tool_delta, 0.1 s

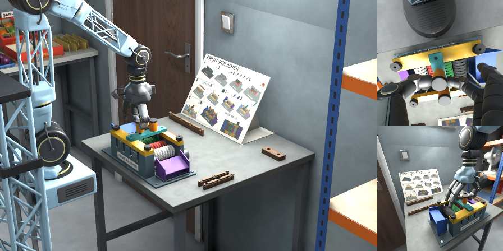R -187 940 2161, 1 100 1, -37 -1 93, 26, tips 0 -28 158, 30 94 176, 0 22 160, -30 95 176. Base. Camera 1104, 0 40 92, 100 0 0

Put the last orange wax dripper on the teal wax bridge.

R500500506500500500485t500505498i500500500m500490497r500500500 B500500500
